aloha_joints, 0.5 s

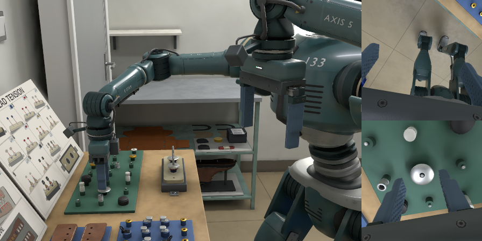R joints 87 42 -98 83 -91 79 -116, 530 -244 50, 0 0 -100, -40 -92 0, 46. L joints 120 54 -90 116 118 -104 65, 359 211 301, 0 0 -100, 0 -100 0, 110. Torso joints 412. Base. Camera 772 729 518, -42 -86 -30, -90 44 -1
[2.101, 0.935, -1.569, 2.017, 2.051, -1.812, 1.143, 1.00, 1.521, 0.735, -1.714, 1.441, -1.582, 1.387, -2.020, 0.42, 0.412, 0.000, 0.000, 0.000]

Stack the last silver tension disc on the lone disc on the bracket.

[2.101, 0.936, -1.569, 2.017, 2.051, -1.812, 1.143, 1.00, 1.490, 0.730, -1.722, 1.428, -1.600, 1.355, -2.024, 0.42, 0.412, 0.000, 0.000, 0.000]
